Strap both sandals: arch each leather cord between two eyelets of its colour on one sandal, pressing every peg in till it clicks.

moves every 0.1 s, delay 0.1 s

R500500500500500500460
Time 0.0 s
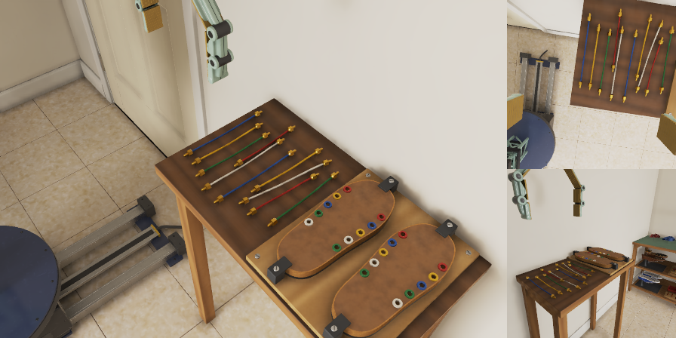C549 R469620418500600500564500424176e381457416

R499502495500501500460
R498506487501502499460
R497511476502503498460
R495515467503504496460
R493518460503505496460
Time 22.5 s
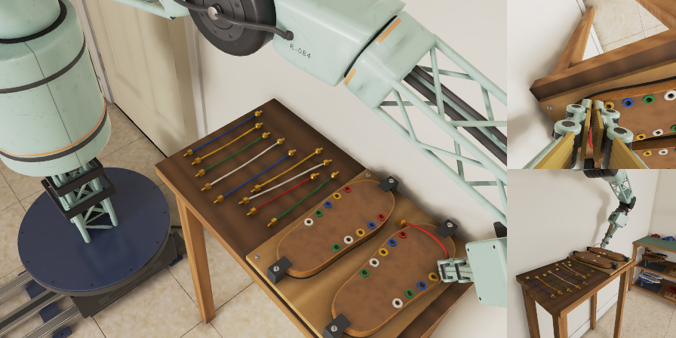C549 R580675345493588547401501484003e498569377

R500498500
R500498500
hold
hold
R500500499
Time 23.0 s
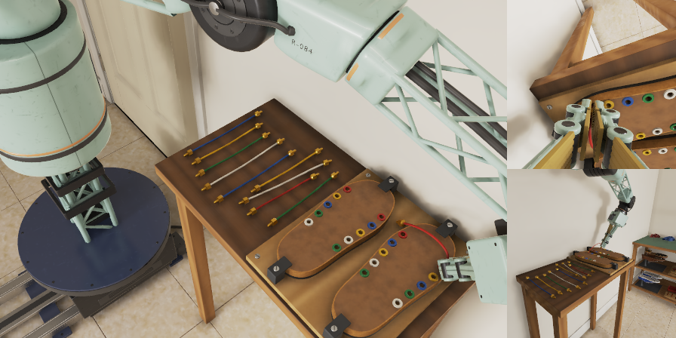C549 R580675345492588546401500484003e498568377

R500501499500500500506
R500502500
hold
hold
R500499499
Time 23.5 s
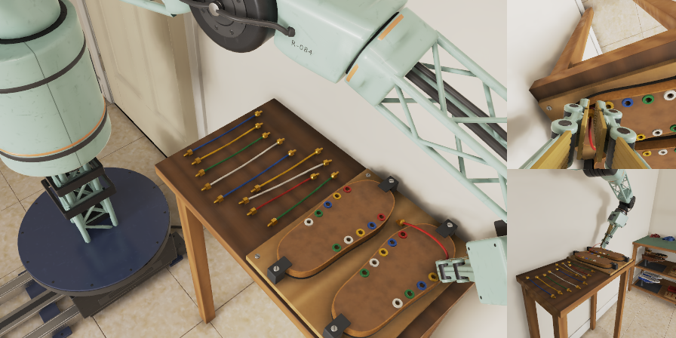C549 R580675345492588546401500484009e498568377

R500492497
R500484496500499500515
R497474504498497500500
R494470515497494500500
R490472529496491499500
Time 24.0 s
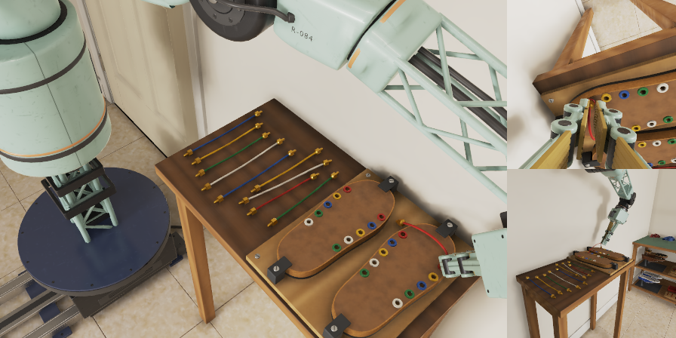C549 R579668346491589545402500481014e497565378

R487482535495490499500
R484496541495489500500
R484508539495490500500
R487518534497492500500
R489518527498494500500
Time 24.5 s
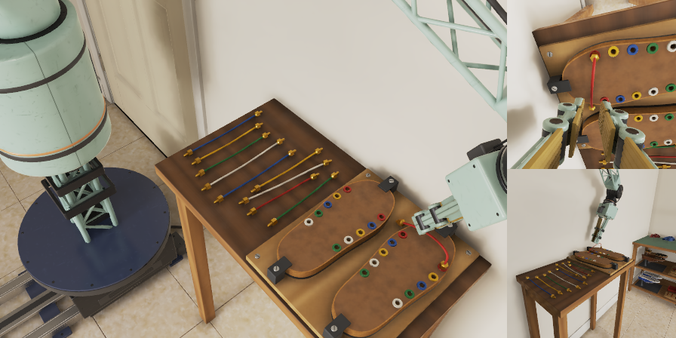C549 R573665364487592536406501465024e497534392

R493517517
R496515510
R498510504
R499504502500499500500
hold
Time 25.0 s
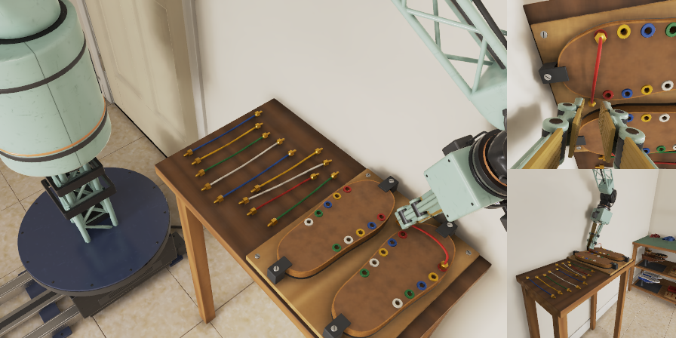C549 R570672371485593535408500461024e498531396

R500499500500500500500
hold
R500502501498500500500
R499504502496499499486
R498505505494498497500
R498506505492498496500
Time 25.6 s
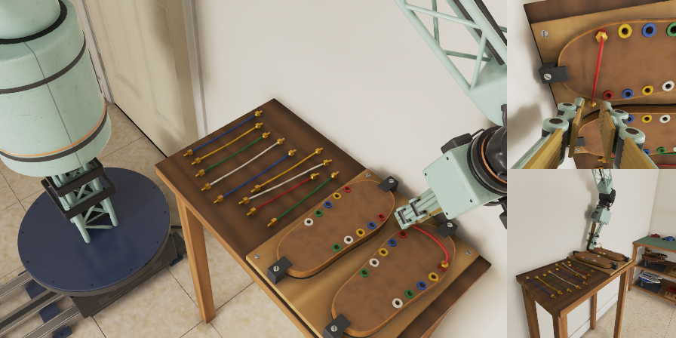C549 R570673372486594532408500460024e498529398

R498508506492498496500
R498509505493498497500
R498509503495499499500
R499508502
R500506501499500500500
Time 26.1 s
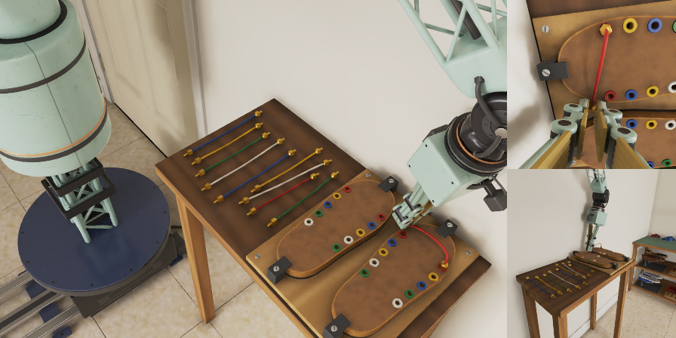C549 R568677374490597521410500457010e498521403

hold
hold
R501500500500500500490
hold
hold
hold
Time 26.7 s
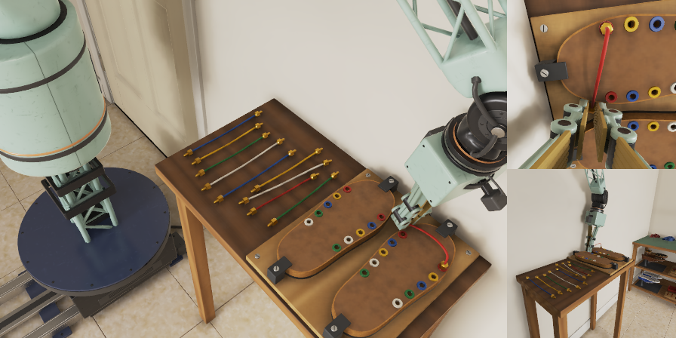C549 R568678374490597520409500458010e498522404

hold
hold
hold
hold
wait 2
R500494498500499499500
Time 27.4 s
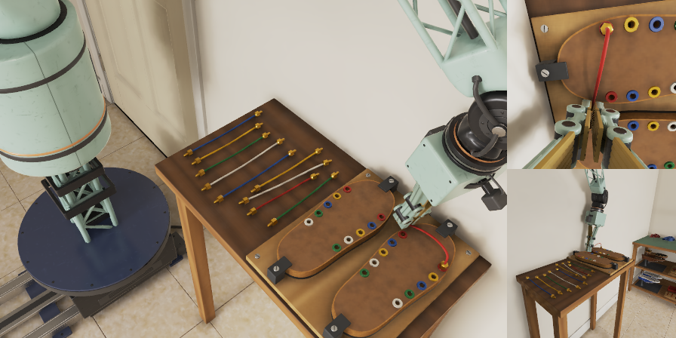C549 R569678374490597520409500458002e498522404

R500487496499499498500
R499484496497497494500
R498488498494495491500
R497491500492493488500
R497491500490492487500
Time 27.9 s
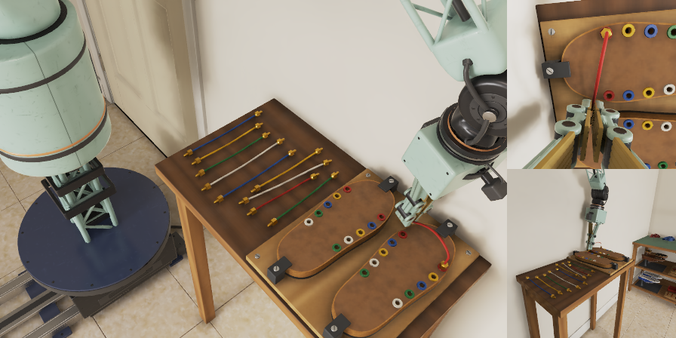C549 R568673373497599516412505454002e494514406

R497491499489492487500
R497490500489492487500
R496491499489491488500
R496492499488491489500
R496493498487492490500
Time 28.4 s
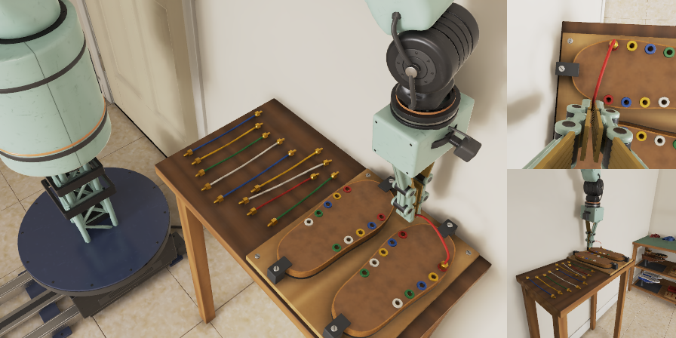C549 R567669373516599501420514441002e485496412

R496493498486492491500
R496495497486492491500
R496498496486492492500
R495500495486493493500
R494501494487494494500
